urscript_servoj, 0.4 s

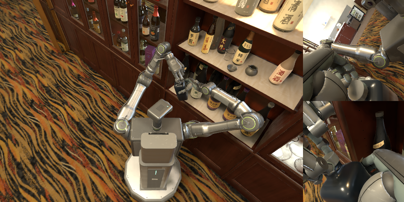R joints 36 143 139 156 -25 58, 368 -192 1094, 7 73 -68, 99 -12 -2, 73, tips 18 9 148, 25 100 149, 4 100 149, -15 99 145, -33 98 130. L joints 107 -1 73 113 -109 -43, 373 -162 1185, -8 -41 -91, 91 34 -23, 57, tips 18 -18 148, 29 -93 149, 7 -93 149, -12 -48 79, -25 -47 71. Torso joints 418. Camera -557 69 2110, 62 -3 -79, -1 -100 3
servoj([0.6216, 2.5005, 2.4220, 2.7207, -0.4299, 1.0142]) # right
rq_move(92) # right
set_thumb([0.018, 0.009, 0.148]) # right
set_index([0.025, 0.100, 0.149]) # right
set_middle([0.004, 0.100, 0.149]) # right
set_ring([-0.015, 0.099, 0.145]) # right
set_little([-0.033, 0.098, 0.130]) # right
servoj([1.8658, -0.0177, 1.2764, 1.9757, -1.9096, -0.7503]) # left
rq_move(128) # left
set_thumb([0.018, -0.018, 0.148]) # left
set_index([0.029, -0.093, 0.149]) # left
set_middle([0.007, -0.093, 0.149]) # left
set_ring([-0.012, -0.048, 0.079]) # left
set_little([-0.025, -0.047, 0.071]) # left
set_torso([0.418])

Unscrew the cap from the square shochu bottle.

servoj([0.6261, 2.5019, 2.4150, 2.7254, -0.4423, 1.0096]) # right
rq_move(125) # right
set_thumb([0.023, 0.058, 0.138]) # right
set_index([0.025, 0.073, 0.145]) # right
set_middle([0.004, 0.085, 0.146]) # right
set_ring([-0.015, 0.093, 0.144]) # right
set_little([-0.032, 0.096, 0.130]) # right
servoj([1.8651, -0.0221, 1.2577, 2.0022, -1.9189, -0.7971]) # left
rq_move(185) # left
set_thumb([0.018, -0.032, 0.148]) # left
set_index([0.029, -0.079, 0.149]) # left
set_middle([0.007, -0.079, 0.149]) # left
set_ring([-0.012, -0.048, 0.078]) # left
set_little([-0.026, -0.047, 0.070]) # left
